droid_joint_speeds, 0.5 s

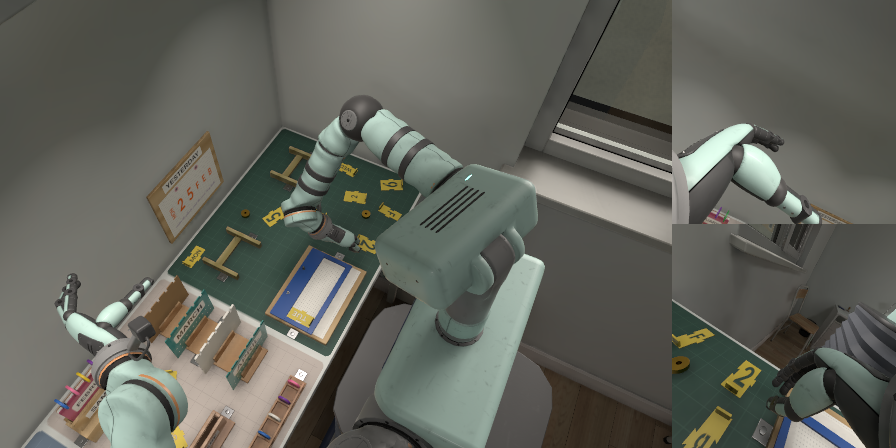R joints 95 42 -135 94 -75 78 27, 332 -290 67, 0 -31 -95, -100 2 0, 12, tips 13 28 104, 20 52 105, 5 52 105. L joints 60 97 -21 128 -120 51 -67, 452 203 587, 44 -85 -28, -89 -45 -1, 81, tips 13 10 103, 18 -89 104, 3 -89 105. Torso joints 320. Base. Camera 38 335 1196, 26 -49 -83, -88 -47 0

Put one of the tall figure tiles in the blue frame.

[-0.19, 0.17, 0.10, -0.07, -0.24, 0.07, -0.08, 0.85, 0.000, 0.000, 0.000, 0.000, 0.000, 0.000, 0.000, 0.000, 0.000, 0.00, 0.00, 0.00, 0.00, 0.00, 0.00, 0.00, 0.00, 0.000, 0.000, 0.000, 0.000, 0.000, 0.000, 0.000, 0.000, 0.000, 0.000, 0.000, 0.000, 0.000]
